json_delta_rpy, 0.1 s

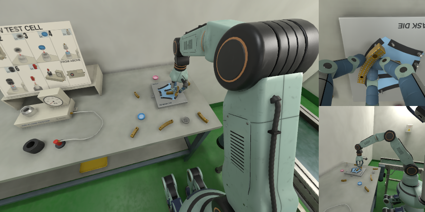R 522 -26 876, -1 0 -100, 50 86 0, 6, tips 0 -20 147, 6 4 146, -5 4 146. Base. Head -14 52. Camera 63 192 1364, 60 -15 -79, -24 -97 0

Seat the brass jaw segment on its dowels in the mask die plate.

{"arm": {"position": {"x": -0.2, "y": 0.9, "z": -0.7}, "rotation": {"roll": -0.6, "pitch": -0.4, "yaw": -0.7}, "grip": 0.03}}
